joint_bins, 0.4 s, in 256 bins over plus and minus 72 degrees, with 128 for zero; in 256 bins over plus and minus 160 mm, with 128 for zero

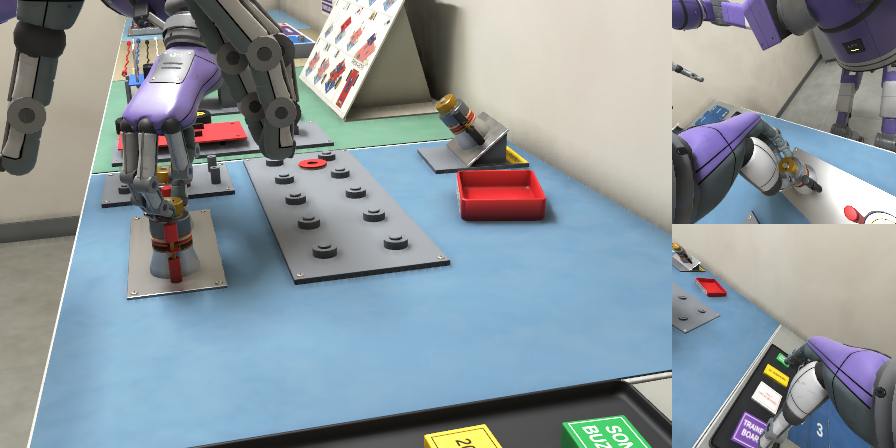R joints 44 118 18 117 107 -67 35, 451 -315 210, 0 0 -100, 100 0 0, 96, tips 15 -12 123, 21 106 124, 4 106 125, -13 107 122. L joints 145 35 -103 96 140 -72 -70, 456 35 68, 0 1 -100, 54 84 1, 18, tips 14 -30 124, 25 -63 125, 6 -63 124, -10 -42 56. Torso joints 276. Base. Camera 457 -709 302, 20 92 -34, 97 -22 -4

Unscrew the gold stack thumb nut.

128 128 128 128 128 128 128 255 128 128 128 128 128 128 128 128 128 128 128 128 152 141 106 161 93 175 220 8 129 128 128 128 128 128 128 129 128 128 127 127 129 128 128 128
